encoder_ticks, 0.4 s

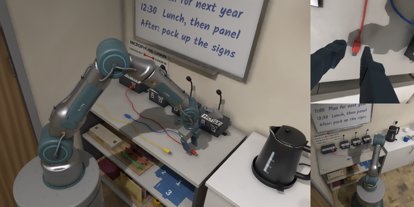R joints 35 29 107 16 30 50, 530 -312 821, 29 -4 -96, 95 -13 29, 32. Torso joints 40. Base. Camera -264 -744 1663, 62 53 -57, 67 -74 3
2449,2380,3261,2228,2391,2613,32,40,0,0,2048

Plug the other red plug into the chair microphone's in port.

2446,2403,3261,2244,2364,2599,24,40,0,0,2048
